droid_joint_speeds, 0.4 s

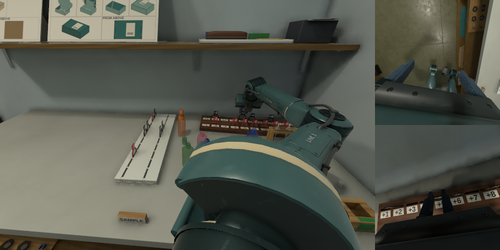R joints 96 122 -89 68 -111 59 26, 97 -882 71, 16 -61 -78, -97 -24 -1, 19. L joints 129 25 -114 69 124 -98 39, 520 169 247, 0 0 -100, 0 -100 0, 110. Torso joints 252. Base. Head -67 29. Camera 65 -83 406, 34 -80 -49, -92 -39 0

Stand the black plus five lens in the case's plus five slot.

[0.01, 0.00, -0.07, 0.00, 0.00, -0.05, 0.02, 0.86, 0.00, 0.00, 0.00, 0.00, 0.00, 0.00, 0.00, 0.00, 0.000, 0.000, 0.000, 0.000, 0.00, 0.00]
